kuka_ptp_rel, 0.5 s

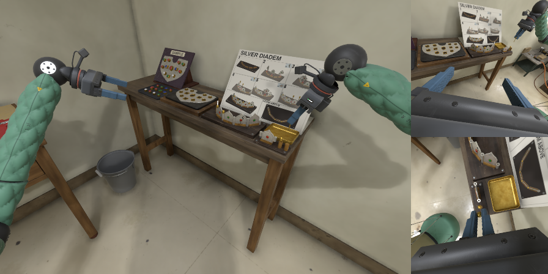R joints 66 55 -46 117 -94 94 3, 716 -252 135, 23 31 -92, 81 -59 0, 11. L joints 40 44 -5 104 -79 81 -36, 789 347 195, 34 -85 -39, -93 -35 -4, 110. Torso joints 492. Camera 148 6 449, 82 5 -57, 6 -100 0

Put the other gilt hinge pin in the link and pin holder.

R: PTP_REL {A1 -3.58, A2 1.93, A3 -0.52, A4 1.50, A5 -1.81, A6 -3.10, A7 -1.03}
R: GRIP(8.0)
